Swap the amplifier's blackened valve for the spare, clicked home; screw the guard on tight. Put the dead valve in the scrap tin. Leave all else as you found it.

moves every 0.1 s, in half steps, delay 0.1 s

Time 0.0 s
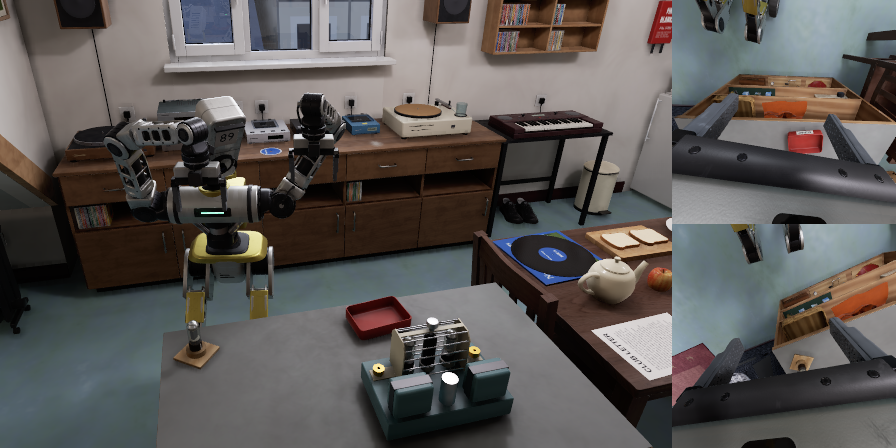C529 R414658548500600500600500509110e353621583 L488647580500600500600500509110e497627643

hold
R500496500 L500496500
R500488500e500488500 L500488500e500488500
R500476500e500474500 L500476500e501474502
R500464500e500462500 L500464500e501464502
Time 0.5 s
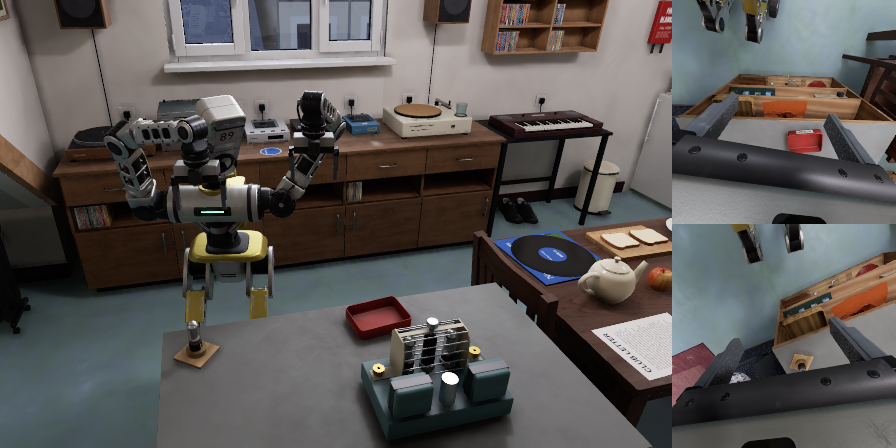C529 R414656548500600500600500509110e353620583 L488645580500600500600500509110e497626643

R500456500e500460500 L500456500e499458498
R500450500e502458499 L500450500e497456497
R500452500e502458499 L500450500e497456497
R500456500e502458499 L500456500e500458500
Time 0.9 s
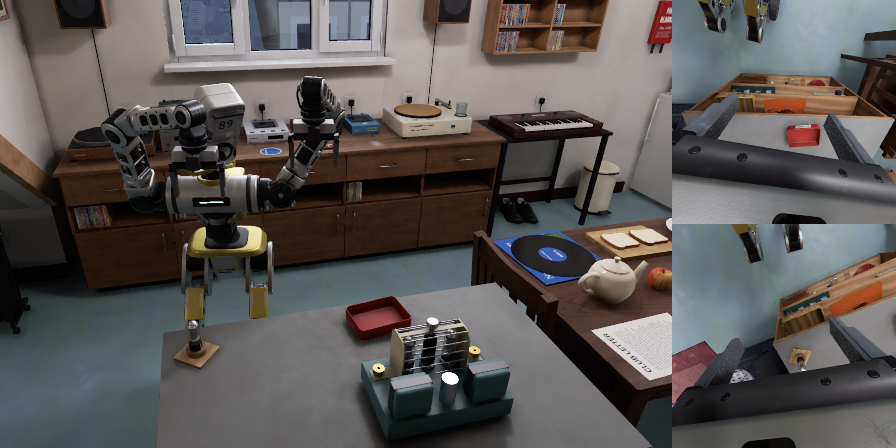C529 R414645548500600500600500509110e354612583 L488635580500600500600500509110e497617643

R500460500e500458500 L500460500e500460500
R500460500e500460500 L500460500e500460500
R500458500e500460500 L500458500e500460500
R500458500e500458500 L500458500e500458500
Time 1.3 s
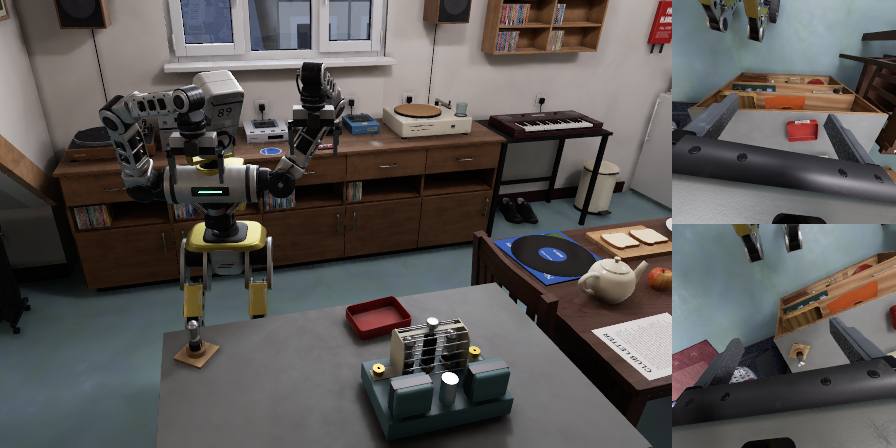C529 R414636548500600500600500509110e354602583 L488626580500600500600500509110e497608642

R500460500e500458500 L500460500e500458500
R500460500e500458500 L500462500e500460500
R500462500e500460500 L500462500e501460502
R500462500e500460500 L500460500e500460500
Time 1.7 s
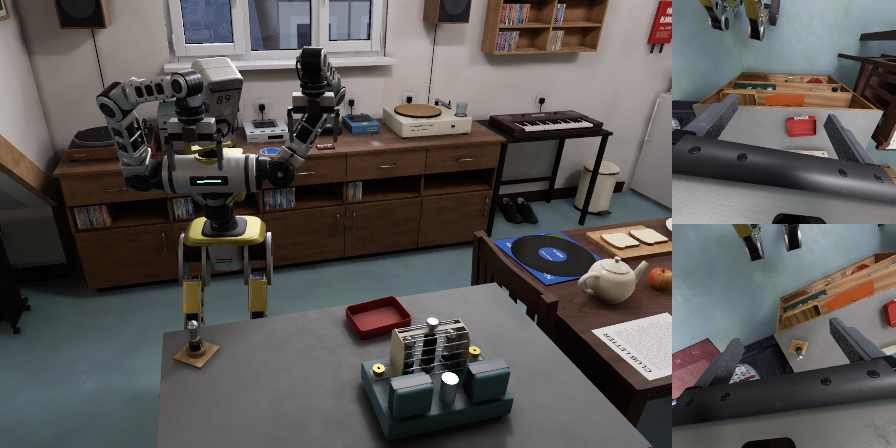C529 R414627548500600500600500509110e354593583 L488617580500600500600500509110e497599642

R500460500e500460500 L500460500e500460500
R500458500e500460500 L500460500e500460500
R500462500e500460500 L500462500e502460499
R500470500e496460499 L500470500e505464503
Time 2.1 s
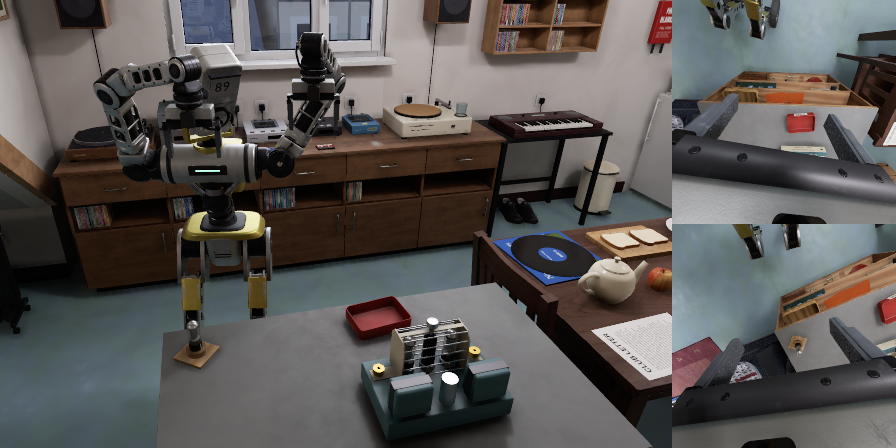C529 R414618548500600500600500509110e354585583 L488608580500600500600500509110e497590643

R500482500e496470499 L500482500e506474505
hold
hold
hold
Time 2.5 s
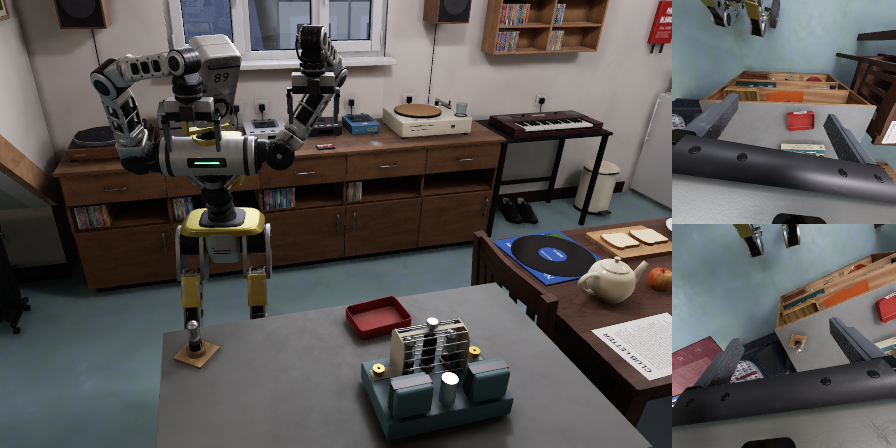C529 R414615548500600500600500509110e353578583 L488605580500600500600500509110e498585643

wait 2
B500500501
B500500505
B500500512
B500500521
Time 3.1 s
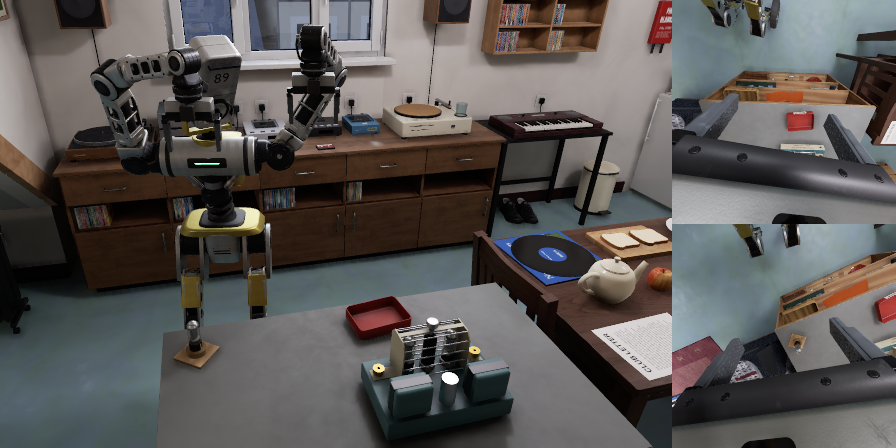C529 R414615548500600500600500509110e354579582 L488605581500600500600500509110e497585644

B500500529
B500500536
B500500543
L501500502 B500500550
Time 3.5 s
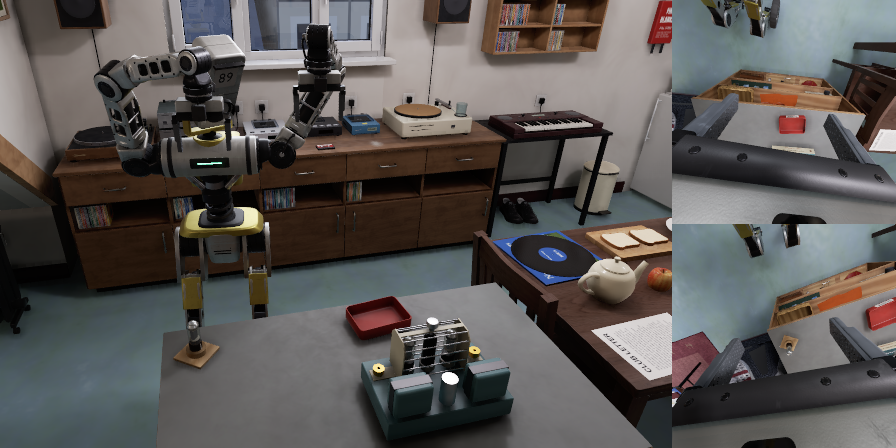C529 R421615550500600500598500518110e358579579 L492605588500600500598500518110e496585652

B500500556
B500500561
R502500501 B500500566
B500500571
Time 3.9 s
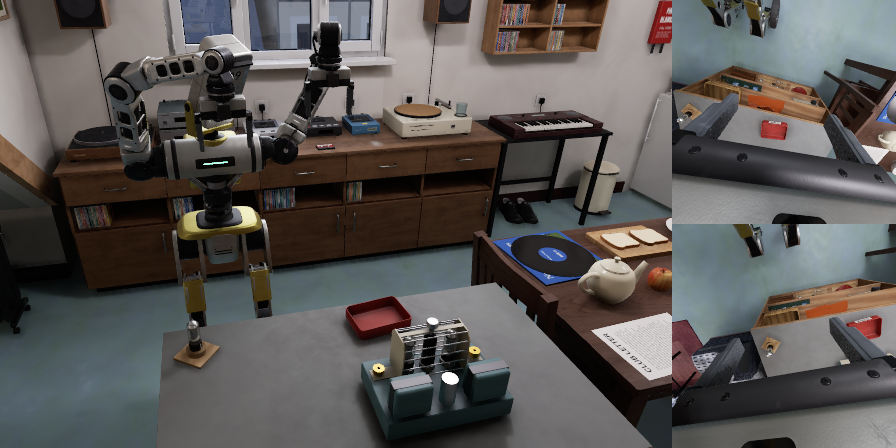C529 R435615554500600500594500534110e368579572 L498605604500600500594500534110e492585667

B500500575
B500500578
B500500580
B500500582
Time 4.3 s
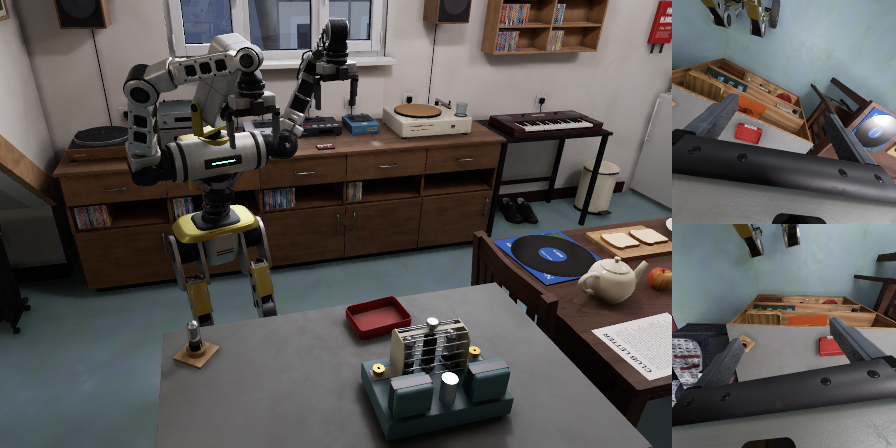C529 R452615564500600500584500554110e382579566 L502605627500600500584500554110e482585687

L501500502 B500500583
B500500583
B500500581
B500500580
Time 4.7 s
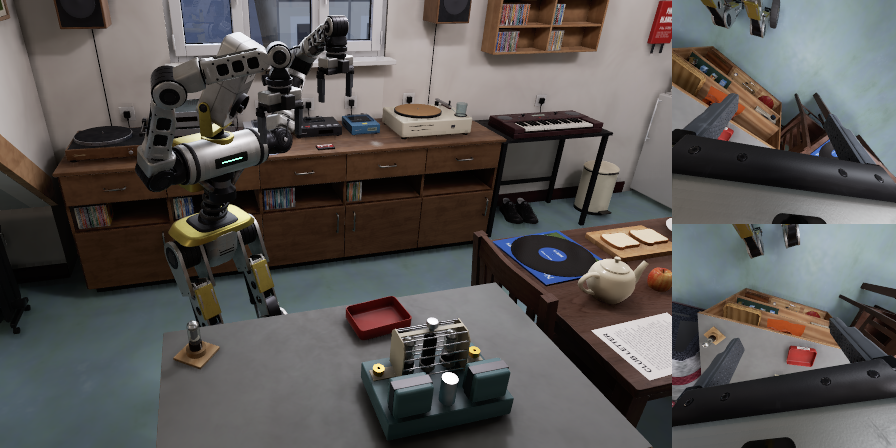C529 R468615579500600500568500573110e400579564 L501605653500600500568500574110e466585705

B500500578
B500500575
B500500571
B500500566
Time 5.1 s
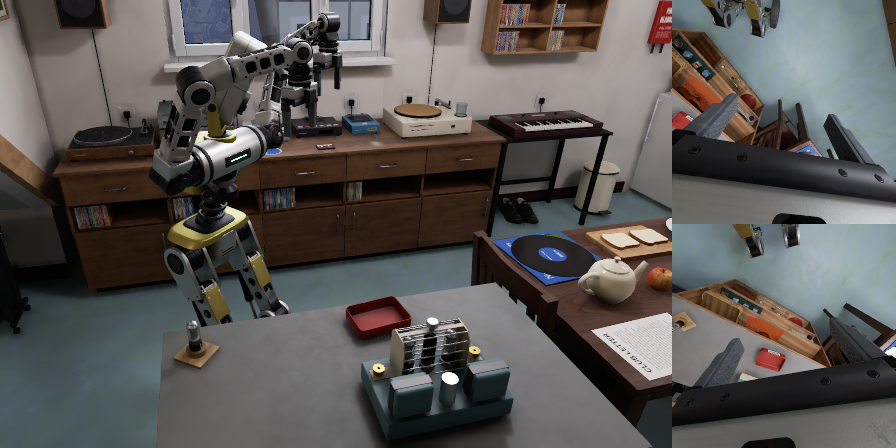C529 R479615596500600500548500587110e416579565 L493605675500600500548500588110e447585718

L499498498 B500500561
B500500556
R499498498 B500500550
B500500543
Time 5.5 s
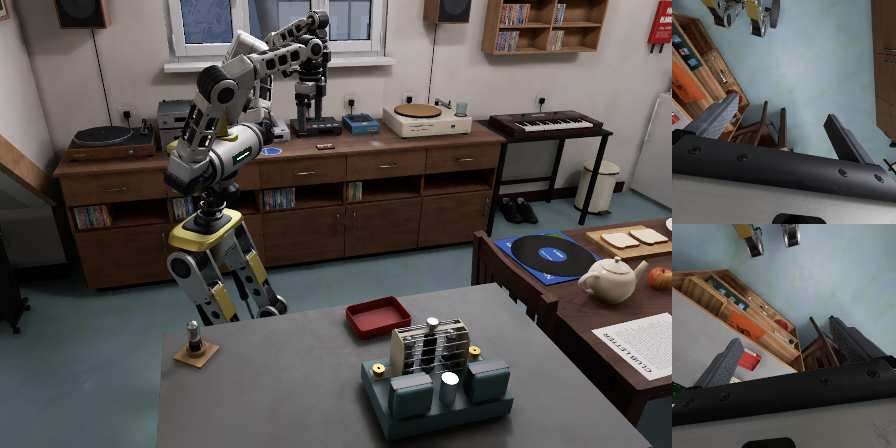C529 R484615611500600500531500595110e429579569 L483605692500600500531500595110e430585725

L502500499 B500500535
B500500528
B500500521
L499500498 B500500513
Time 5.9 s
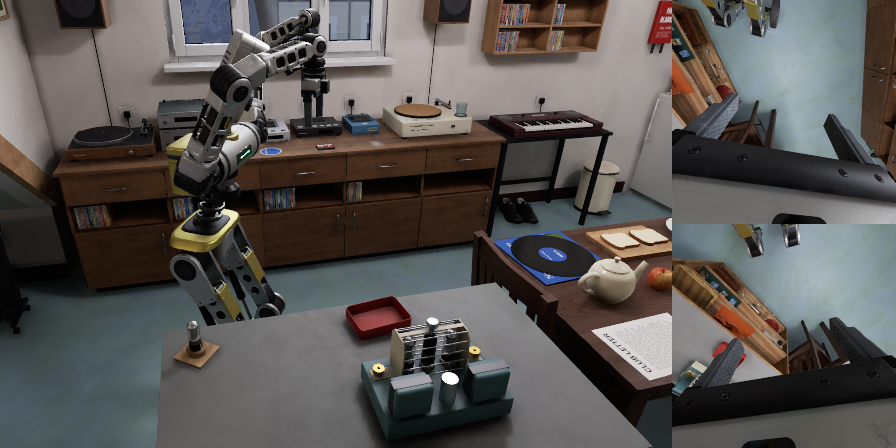C529 R486615621500600500520500598110e436579572 L476605701500600500520500598110e419585728

R499500498
B504500501
B512500500
B522500500
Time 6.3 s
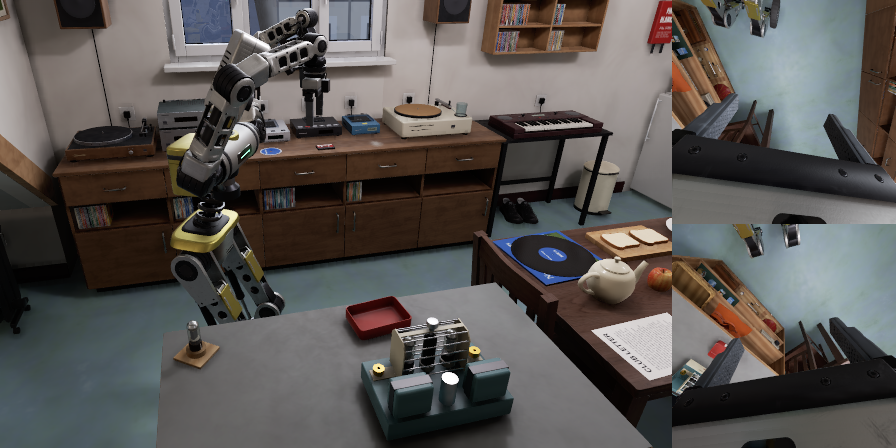C529 R486615622500600500518500598110e437579573 L475605702500600500518500598110e417585728

L506502500 B531500500
B539500500
B546500500
B552500500
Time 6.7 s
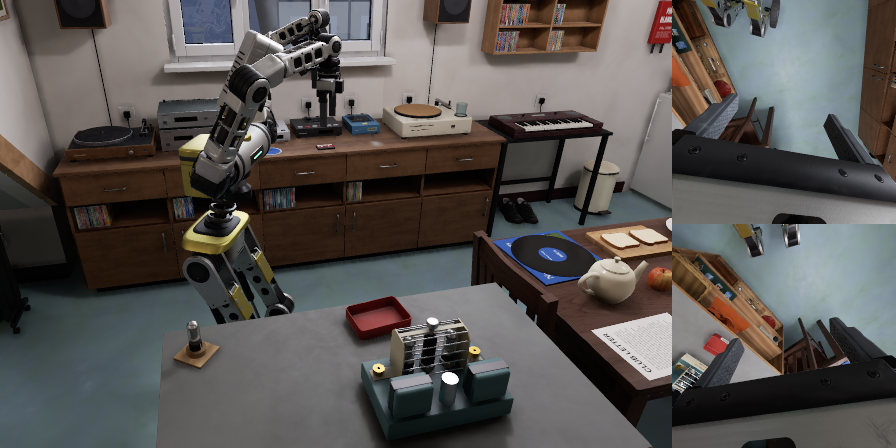C529 R499615620500600500518500598110e450579571 L487605700500600500518500598110e430585726

B557500499
B562500499
R502502499 B565500500
B568500500
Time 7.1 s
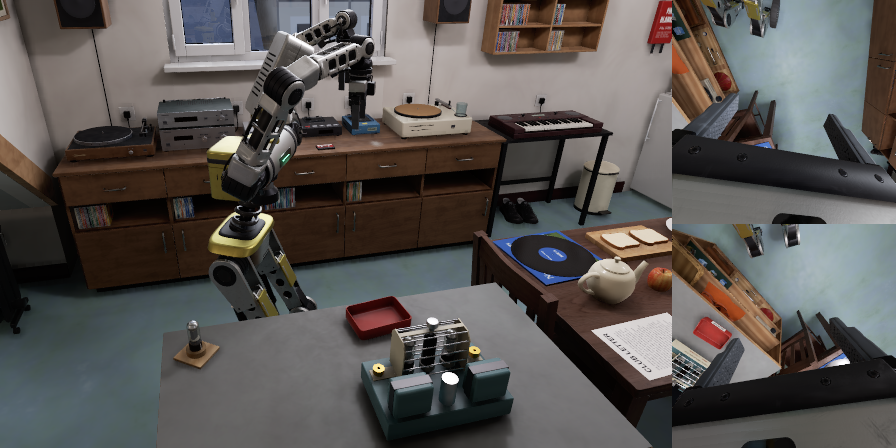C529 R523615615500600500518500598110e474579566 L512605695500600500518500598110e454585721

B569500500
B569500499
B568500499
B566500500
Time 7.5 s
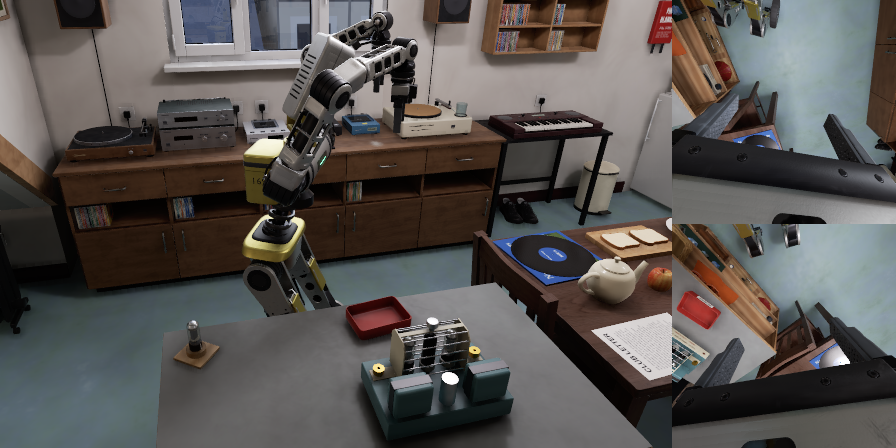C529 R553615610500600500518500598110e504579561 L542605690500600500518500598110e484585716

B563500500
B558500500
B552500500
B546500500
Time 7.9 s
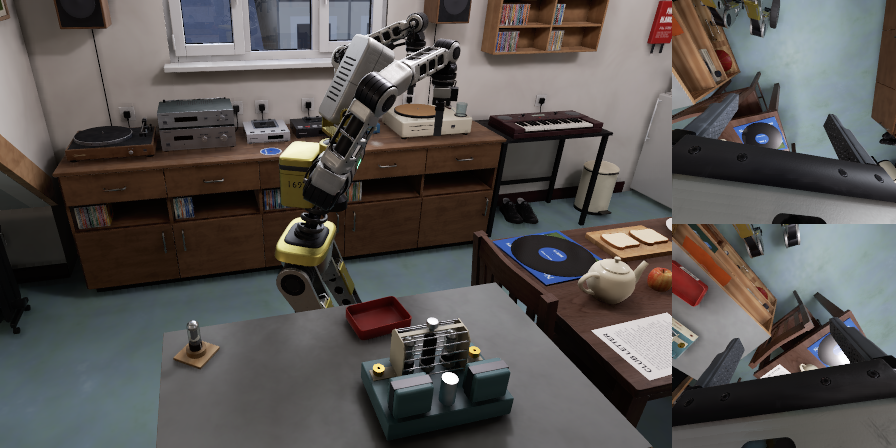C529 R581615605500600500518500598110e531579556 L570605685500600500518500598110e512585711

B539500499
B532500499
B523500500
B514500500
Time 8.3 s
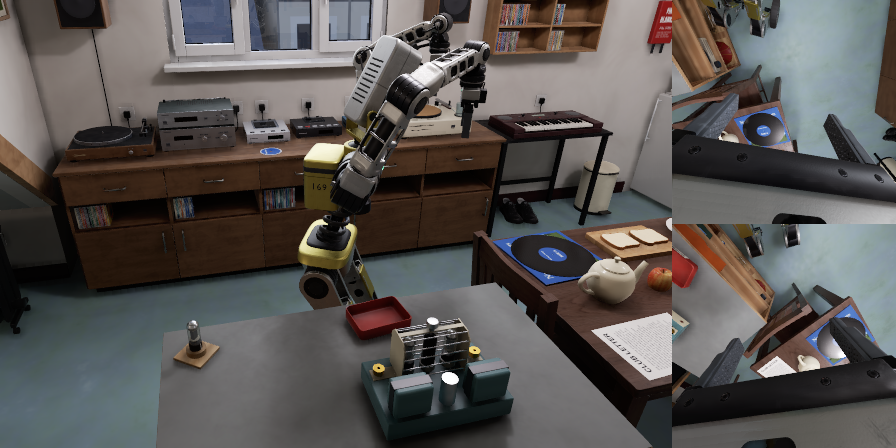C529 R598615601500600500518500598110e548579552 L587605681500600500518500598110e529585708

hold
B501500496
B500500488
B500500479
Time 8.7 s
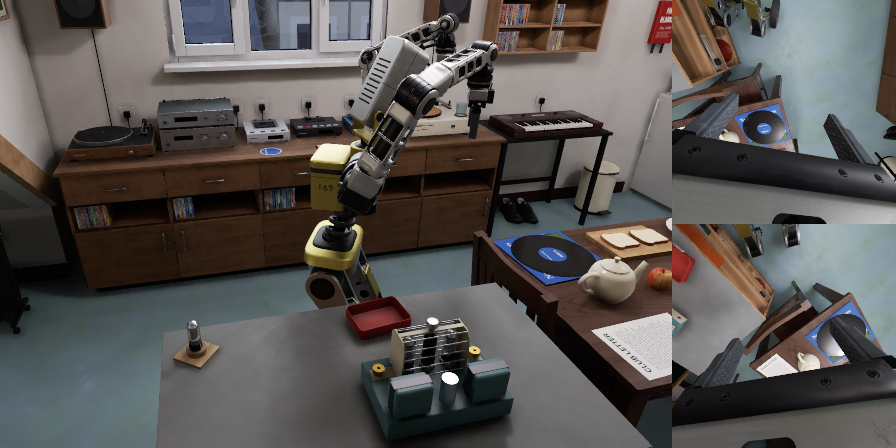C529 R601615601500600500519500598110e552579552 L591605681500600500519500598110e533585707

L503500497 B500500470
B500500462
B501500455
R499500498 B501500448
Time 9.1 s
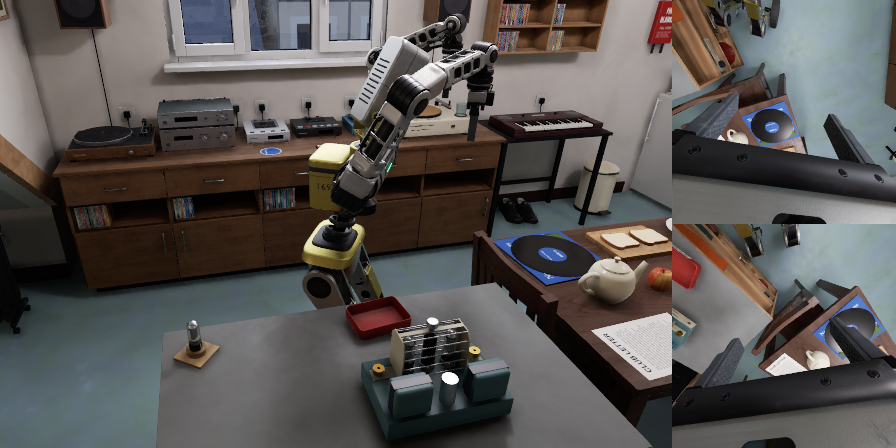C529 R600615593500600500527500596110e546579549 L596605674500600500527500596110e541585705

B500500441
B500500435
L499500498 B500500430
B500500426
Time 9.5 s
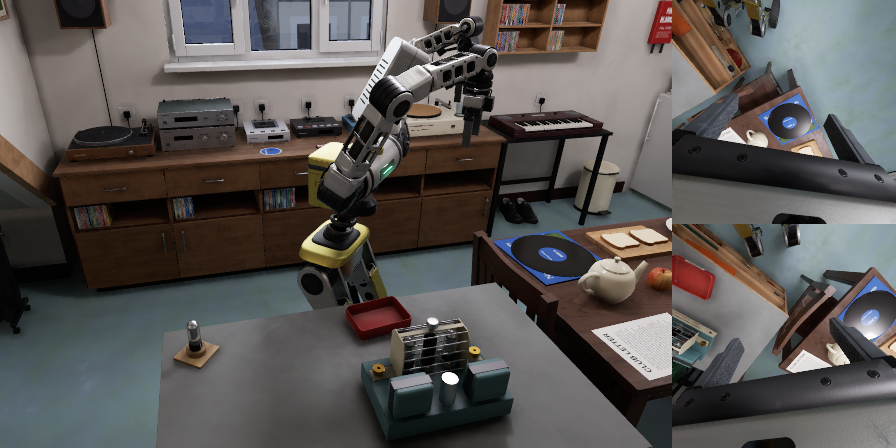C529 R596615579500600500544500590110e535579544 L606605659500600500543500590110e557585699

B500500423
B500500421
B500500419
R499500498 B500500419
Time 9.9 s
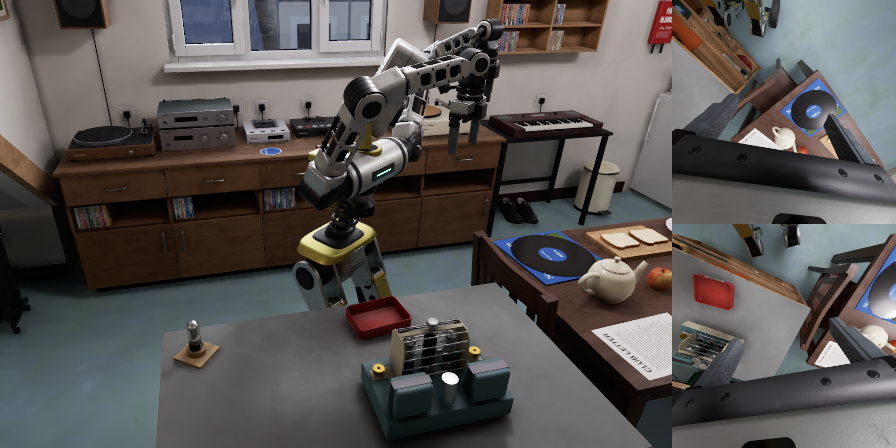C529 R586615561500600500563500577110e519579542 L615605636500600500563500578110e577584687

B500500419
B500500421
B500500423
B500500426
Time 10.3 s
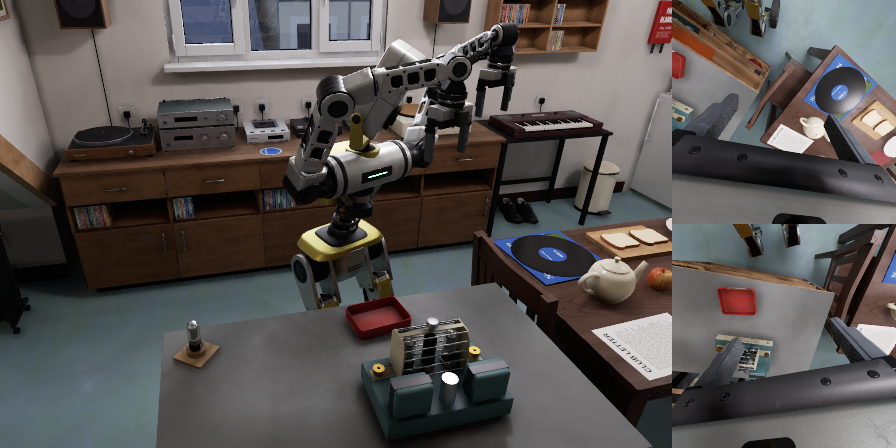C529 R571615546500600500580500560110e501579543 L618605612500600500580500560110e593584670

B500500430
B500500436
R501500502 B500500442
L501500502 B500500448
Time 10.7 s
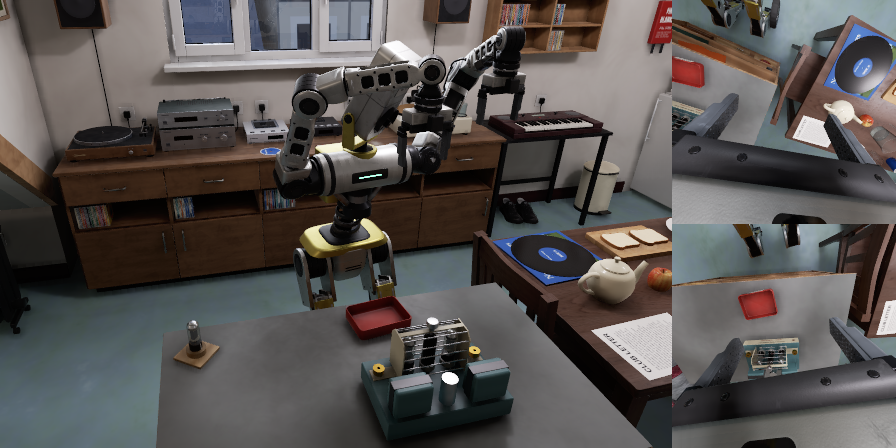C529 R556615536500600500591500541110e487579548 L615605590500600500591500541110e604584652

B500500455
B500500462
B500500470
R502500499 L501500502 B500500479
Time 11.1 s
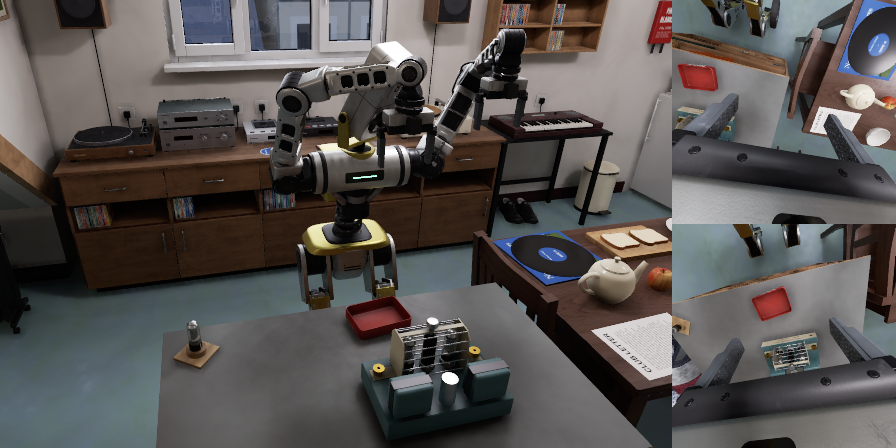C529 R545615531500600500596500528110e479579553 L611605576500600500596500528110e609585640

B500500488
R502500501
hold
hold
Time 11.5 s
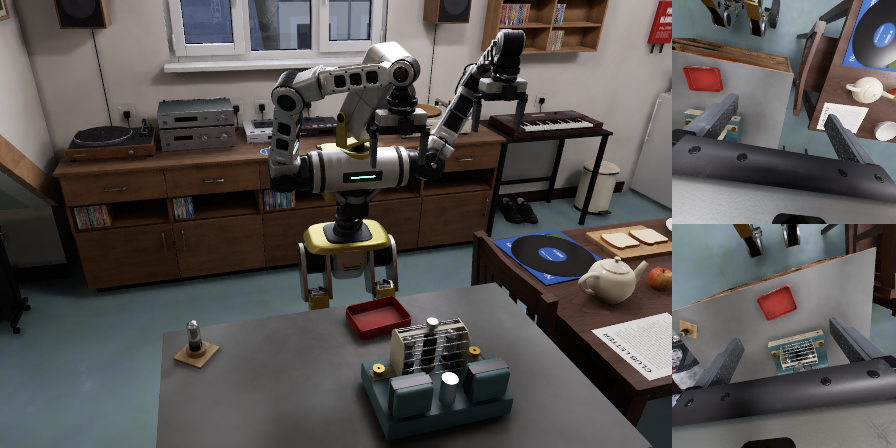C529 R542615530500600500597500524110e477579555 L610605573500600500597500524110e610585636

hold
hold
L502500501500498500500
L509502503497494503500
L520504505493486506500
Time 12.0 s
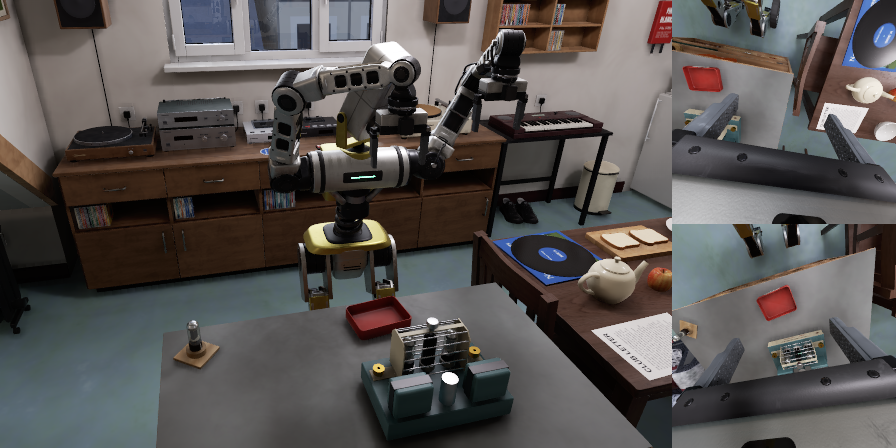C529 R542615530500600500597500524110e477579555 L610605573500600500597500524110e610585636

L534506509492478509500
L547510511489470512500
L558518512486462515500e540542528
L564528512485456521500e548554530
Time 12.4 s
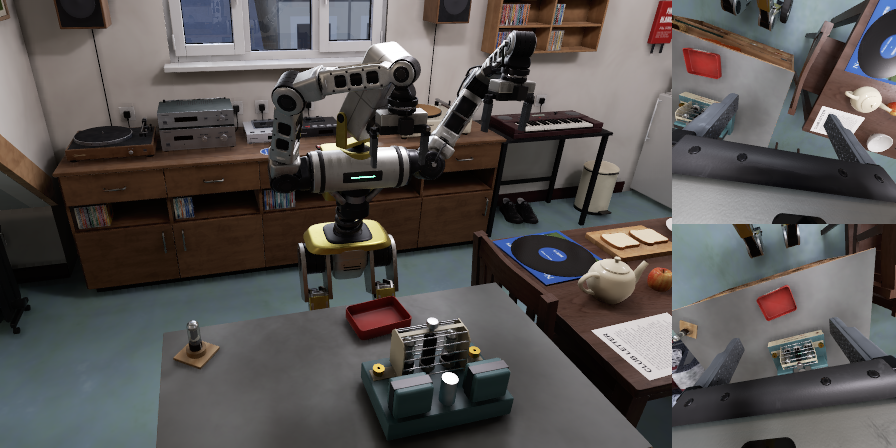C529 R542615530500600500597500524110e477579555 L617606575494600493592508539110e614589640

L572538510486450525500e548562528
L574548505488446529500e549572525
L573558499489446534500e553580518
L569570488495446539500e556586506
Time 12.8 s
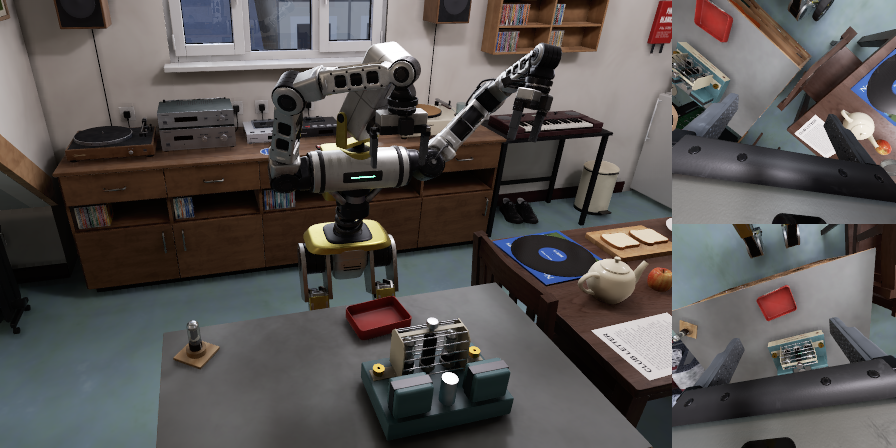C529 R542615530500600500597500524110e477579555 L632614577481596477568529567110e625603646

L561582474499446540500e555592494
L548590459504450541500e553594480
L533592442508454541500e550592464
L516590427514458542500e545586449
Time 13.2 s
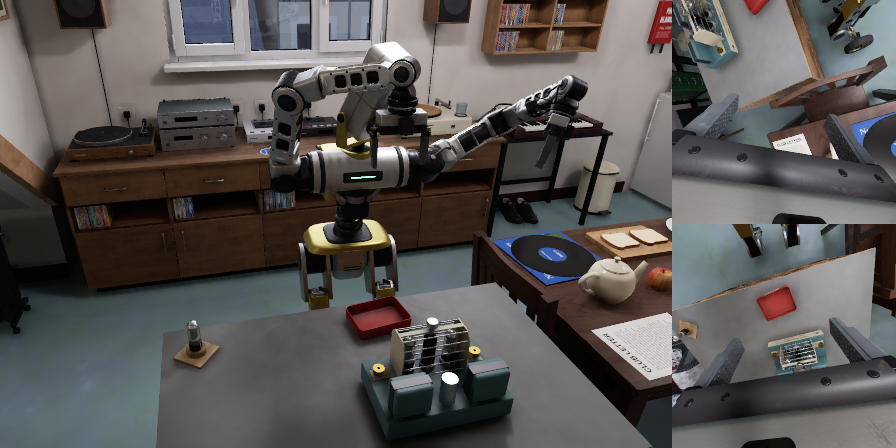C529 R542615530500600500597500524110e477579555 L646632572464586465525545586110e637623645

L499586413520464538500e539576434
L482580403522470533500e534568425
L466570398524474526500e525558415
Re500498500 L452556395525476520500e518542411
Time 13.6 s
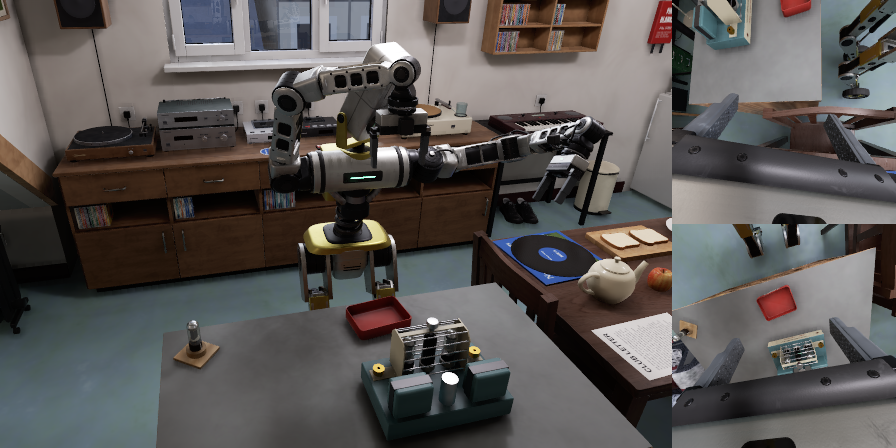C529 R542615530500600500597500524110e477579555 L646651553450579464487535593110e646640631

L443546398525478514500e511530409
L436532404523482508500e505516411
L435526413522484504500e499506417
L438516422518486499500e494496423
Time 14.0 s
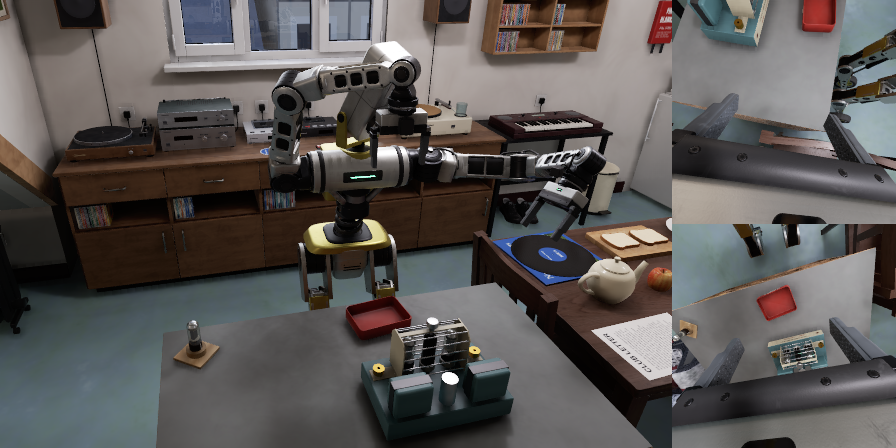C529 R542615530500600500597500524110e477578555 L634661531446579471469514594110e648647611

Re500500500 L441510434517488495500e490490430
Re500502500 L446506445513488494500e489486441
Re500504500 L455504455511490495500e488486453
L465502465508492493500e488486460
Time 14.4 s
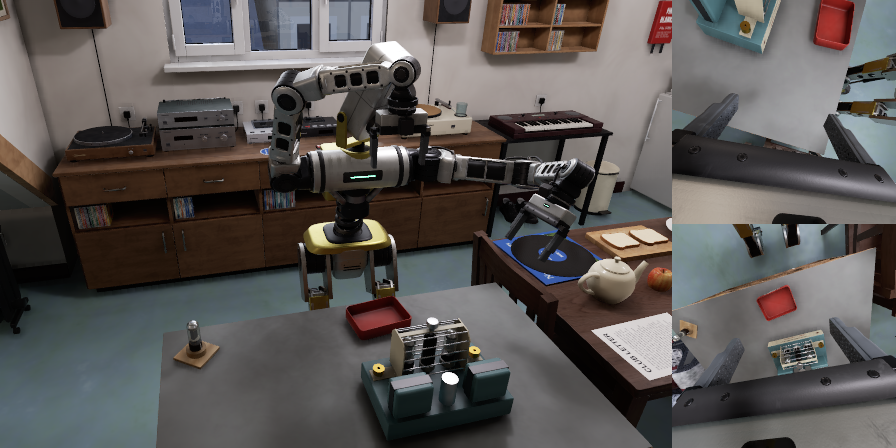C529 R542615530500600500597500524110e477578555 L621664516451584476460503592110e646645596

L474500474505494494500e492490471
L483500486501496498500e495494485
L493500496e498496494
L498500499
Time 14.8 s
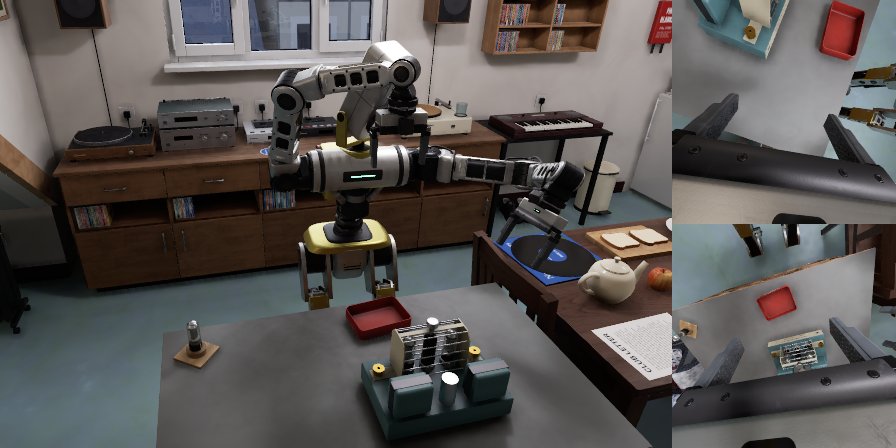C529 R542615530500600500597500524110e476578555 L615664510455586478456500590110e645643589

L500500500500500500500
L500500500
R500500500500500500460 L500500500500500500460
R498514486502514501460 L489508484500500500460
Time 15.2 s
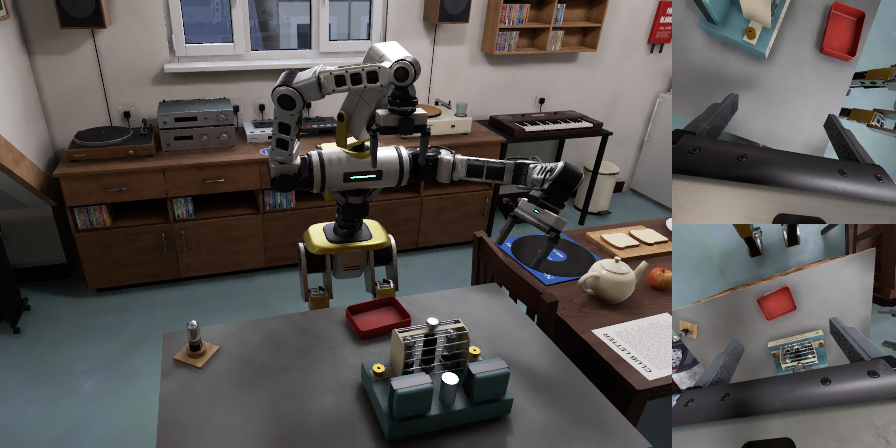C529 R542615530500600500597500524110e477578555 L615664510455587478456500590110e644643589

R493534462506534500460 L472520462500500500460
R488556439512554499467 L454534436500500500464
R483570422514568498500e493532448 L441542419
R483578415516576497500e489538443 L434546411
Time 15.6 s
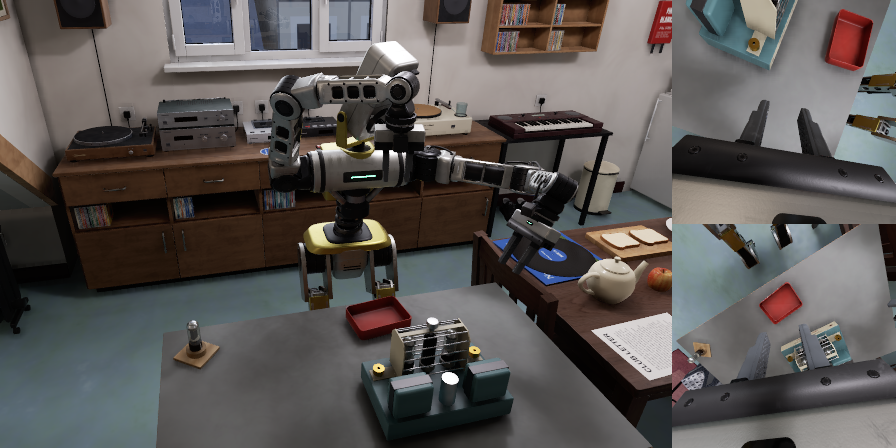C529 R540624521501600506600499493038e476580550 L608669500455586478456500590038e642644582

R483580413515578495500e481544437 L434548409
R485580413513578494500e472550433 L434548411
R485580413512578490500e464556434 L435552413499500498500
R485578413511578488500e461554445 L446556422
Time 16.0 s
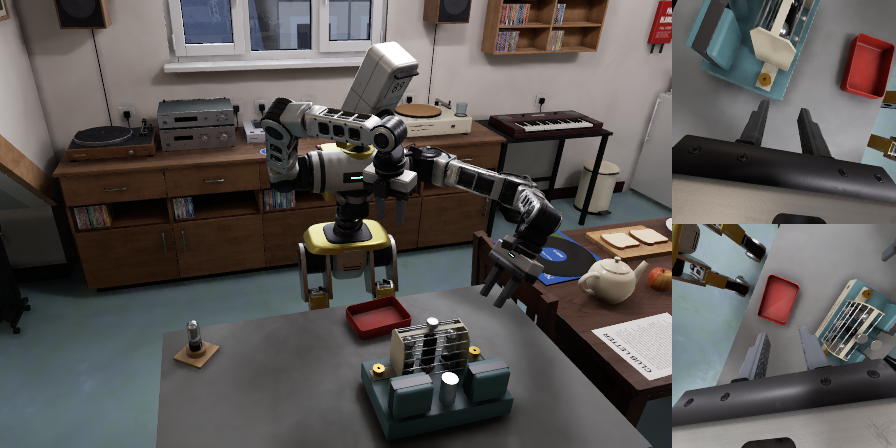C529 R537642501511598514579500439038e473590536 L594680480455587479456499590038e630647564

R483578413509580487500e459554454 L461564438
R485578413506580486500e459554460 L479562458
R487580412504578484500e461552466 L493550475
R484578411502578485500e464552469 L499532488
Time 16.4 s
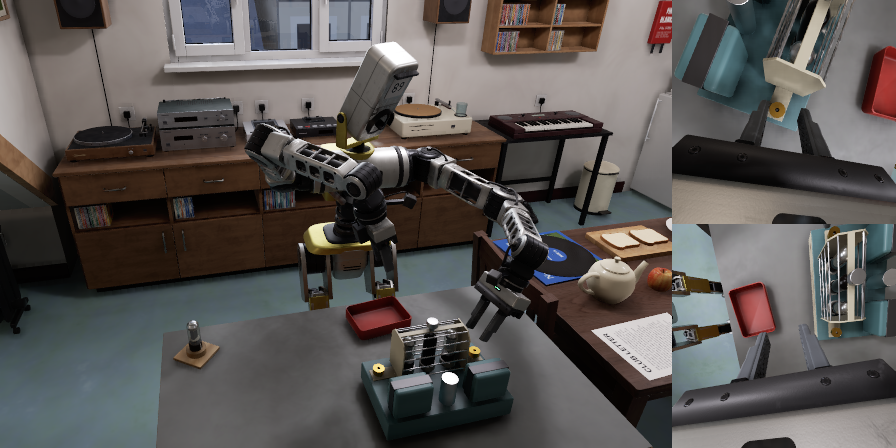C529 R534659482529595509530500405038e464603525 L586693468455587479456500590038e617651552

R484578411499578484500e468548476 L501514496
R485578413497578482500e475546478
R485578415495578485500e484544482
R493578425494572487500e497542482
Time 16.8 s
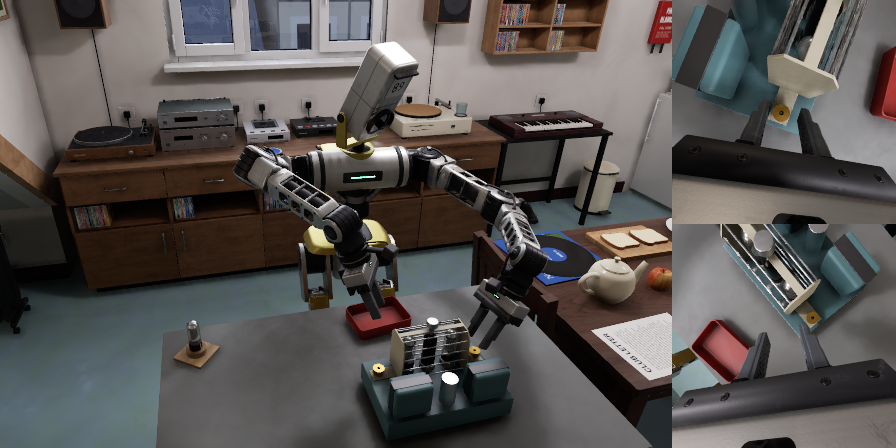C529 R530677463540591489472500404038e458614519 L586696467455587478456500590038e615652551

R501578441492562488500e508538483
R510568462491548492500e513534486
R512552478494532495500e516528489 L500500500
R512530490495518497500e511516495
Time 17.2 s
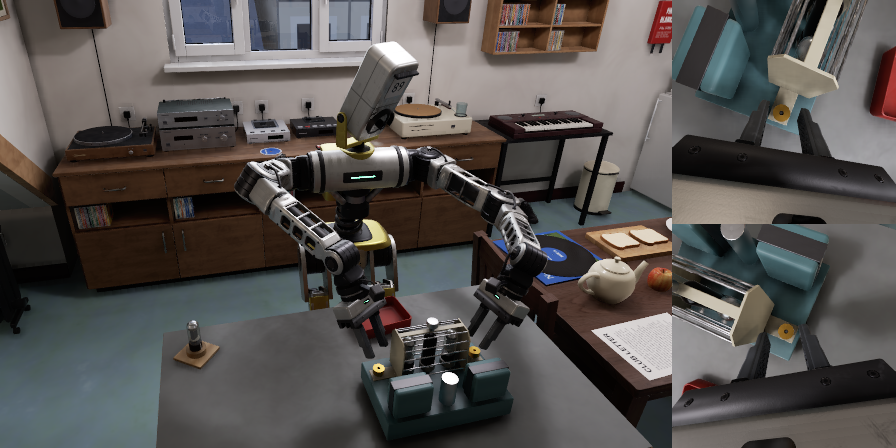C529 R530693452537587469435500424038e459623516 L586696467455587478456500590038e615652551

R505512496498508499500e506504498
hold
hold
R500504500500500500497 L500504500500500500497
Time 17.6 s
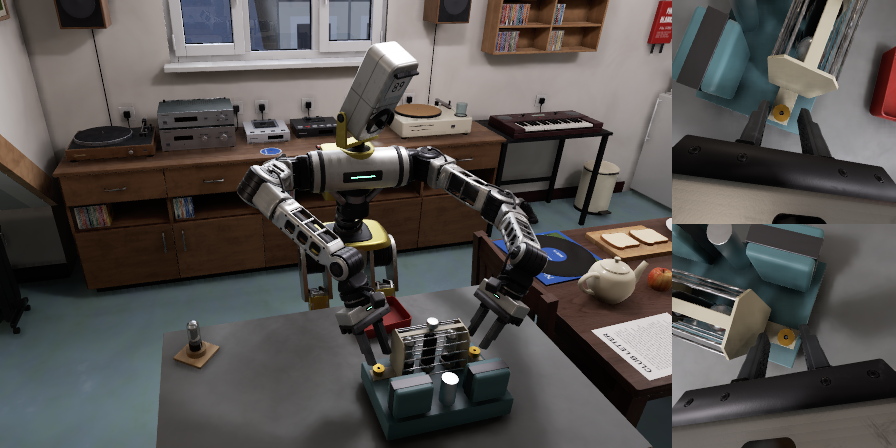C529 R531696451536587465430500428038e460625515 L586696467455587478456500590038e615652551

R500524500 L500524500
R500544500e504526493 L500544500
R500546500e498534492 L502546499
R500536500e496528495 L500536500
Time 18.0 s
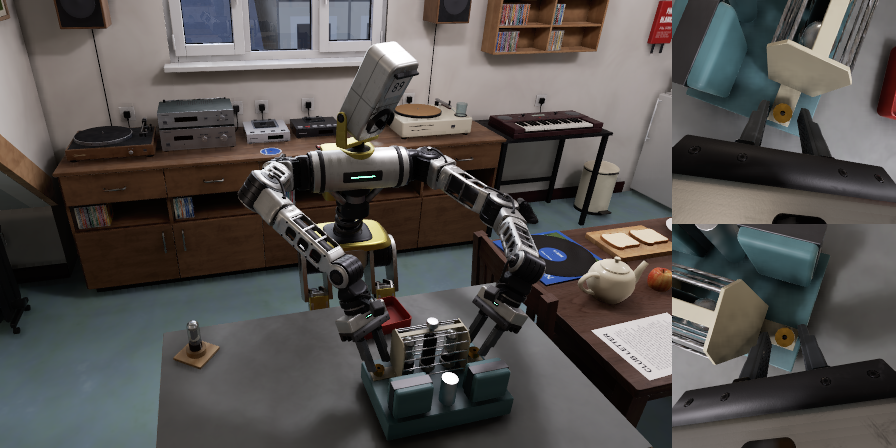C529 R531702451536587466431500428035e461628514 L586702467455587478456500590038e615655551

R500520500 L500518500
R500506500500500500465 L500506500500500500465
hold
hold
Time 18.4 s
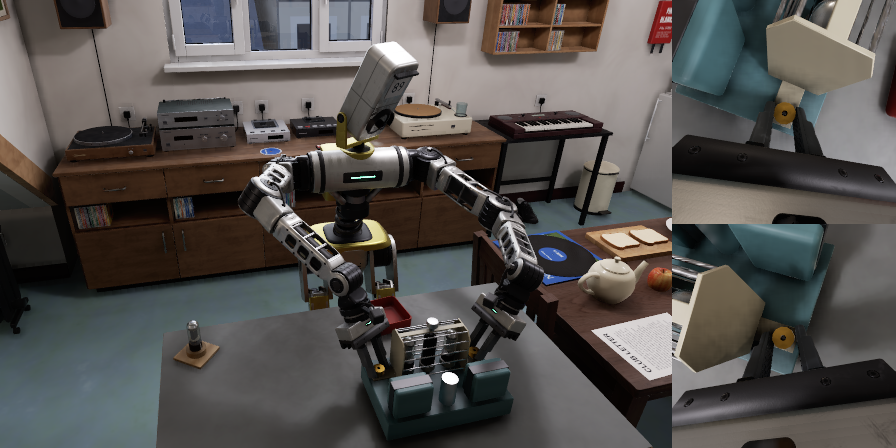C529 R532705451536587466430500428024e461631513 L586706467455587478456500590024e614657551

hold
R500500500498494501500 L500500500500494500500
R502500499498466501500e479546494 L501500498500466500500
R502498501500436500500e472586491 L501500498500436500500
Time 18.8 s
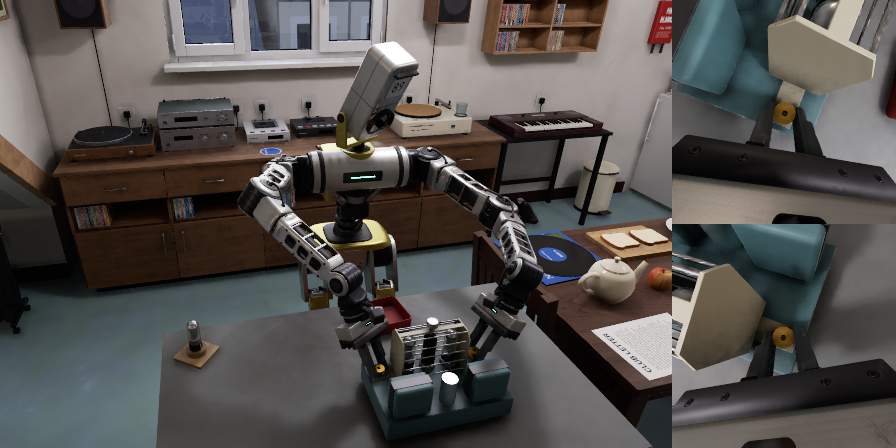C529 R532705451537587467434500425024e460632513 L586706467457587476452500588024e615657551

R502498501500424500500 L501500498498424501500
R501498502500430500500e518574499 L501500498498428501500e526496517
R500500500500436500500 L503500497500436500500e516482512
R500500500500440500500 L503500497500440500500e504488501
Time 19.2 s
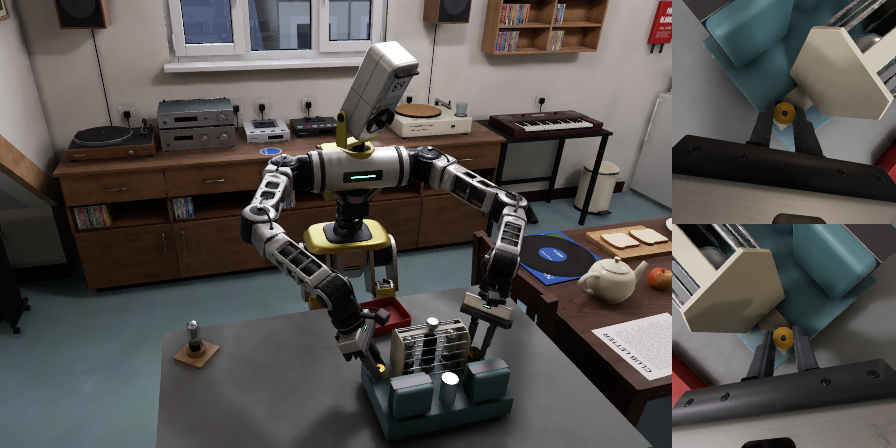C529 R532705451548587491481500402023e459648512 L586705467475587457414500551024e624656558

R498500501500450500500 L503500497498450501500e501506502
R498500501500472500500 L501500498498472501500
R498500499500500500510 L501500498500500500510
R499500498500532500509 L499500498500530500508
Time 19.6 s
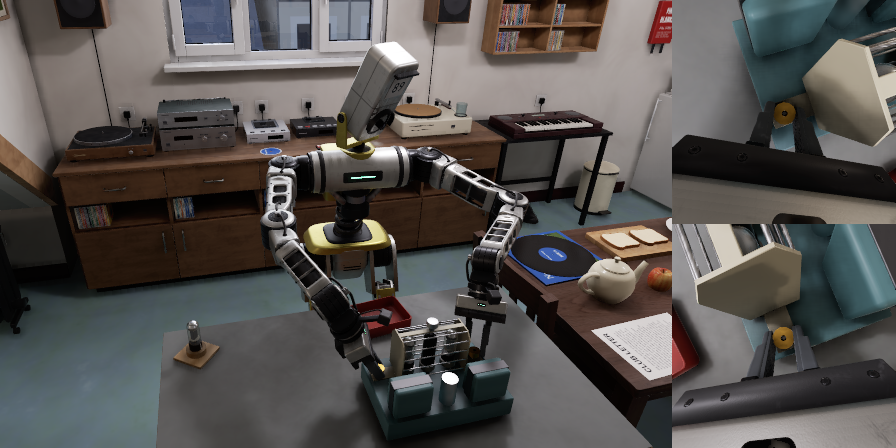C529 R532705451550587505510500401024e471652512 L587705467488587451403500525025e624656559

R499500498500552500500 L498500501500552500500
R500500500499558498500 L499500502500558500500
R502500499499562498500 L499500502502562499500
R499500498500570500500 L498502501502570499500
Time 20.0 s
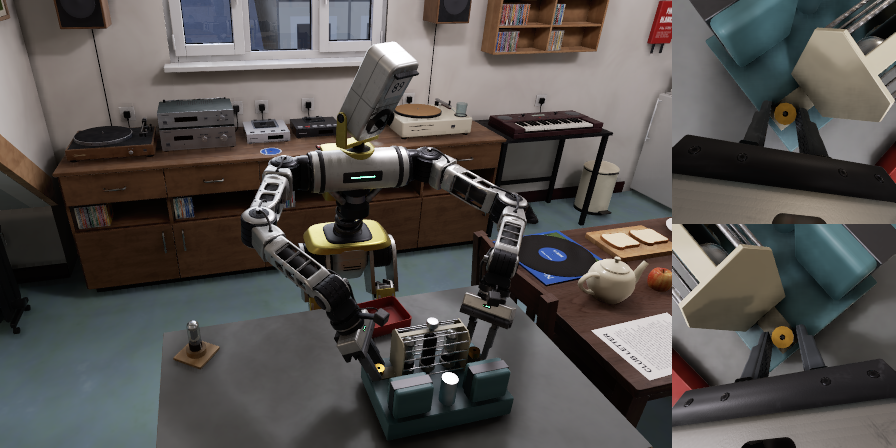C529 R532705451548587486472500404032e459650512 L586706467471587459419500558032e624657558

R499500498502576499500 L498500501500576500500
R499498498501562498500 L499500502498564501500
R500500500500532500500 L498500501498532501500
R500500500500496500468 L500500500499494498468
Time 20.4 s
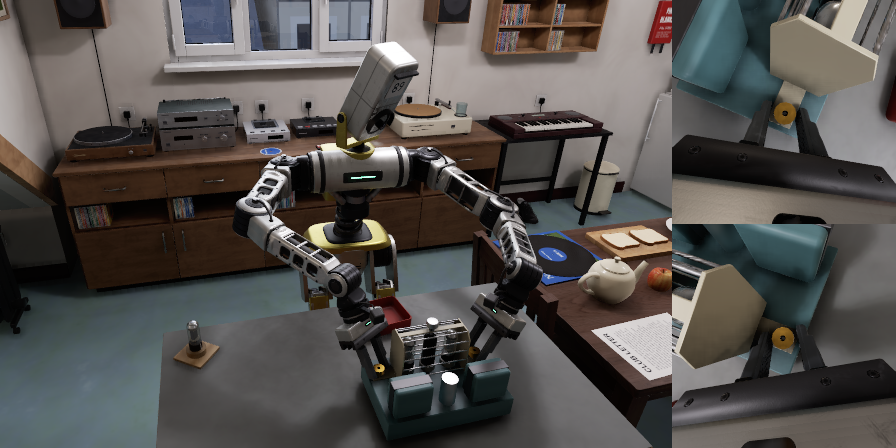C529 R532705451537586466432500427032e455644513 L586706467455587477455500589032e616657552

R501500502500456500500 L501500498499456498500
R499500502501432502500 L503500497500432500500
R499500502501426502500 L504500499500426500500
R499500502500432500500 L504500499500430500500
